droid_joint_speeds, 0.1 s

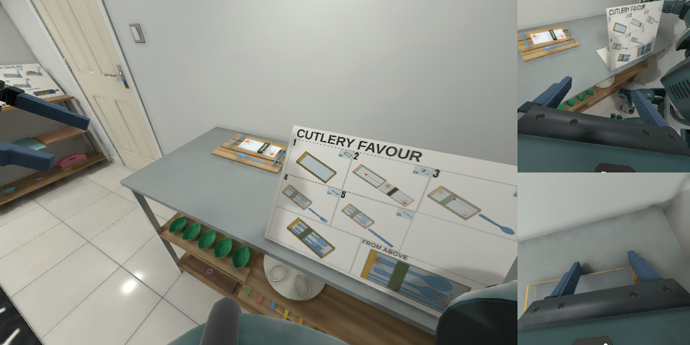R joints 19 91 -40 60 -86 27 10, 420 -795 21, 57 -42 -70, -59 -80 0, 84. L joints 66 64 -20 112 -56 90 -22, 376 220 320, 18 -78 -60, -98 -21 -2, 110. Torso joints 262. Base. Head -9 37. Camera 115 -14 424, 79 -13 -60, -16 -99 0

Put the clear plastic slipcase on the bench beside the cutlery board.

[-0.18, 0.43, -0.30, 0.44, 0.31, -0.04, 0.23, 0.23, 0.00, 0.00, 0.00, 0.00, 0.00, 0.00, 0.00, 0.00, 0.000, 0.000, 0.000, 0.00, 0.00, 0.00]
